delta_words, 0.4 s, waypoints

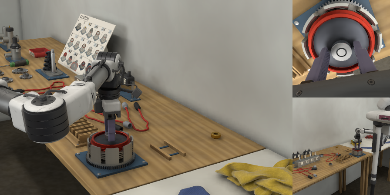R -104 557 1263, 1 100 1, 26 1 -97, 43. Base. Camera 648, 0 33 94, 100 -1 0

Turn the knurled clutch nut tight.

R up 1 ccw 33 close 17 B500500500
